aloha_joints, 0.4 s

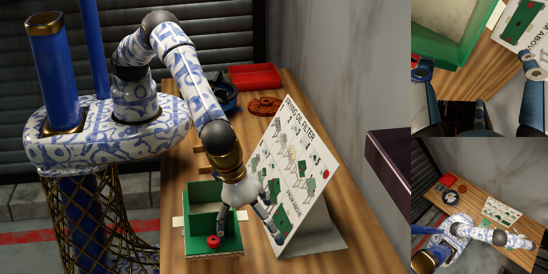R joints 67 53 -1 72 22 51 -82, 353 -533 172, 30 1 -95, 95 1 30, 142, tips 0 -85 145, 71 41 146, -71 41 146. Torso joints 592. Base. Camera 221 -1476 939, 3 87 -49, 100 -7 -6
[1.175, 0.925, -0.018, 1.249, 0.388, 0.895, -1.430, 1.00, 0.000, -0.085, 0.145, 0.071, 0.041, 0.146, -0.071, 0.041, 0.146, 0.592, 0.000, 0.000, 0.000]

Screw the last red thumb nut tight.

[1.182, 0.879, -0.020, 1.334, 0.386, 0.862, -1.442, 1.00, 0.000, -0.102, 0.135, 0.071, 0.041, 0.146, -0.071, 0.041, 0.146, 0.592, 0.000, 0.000, -0.001]
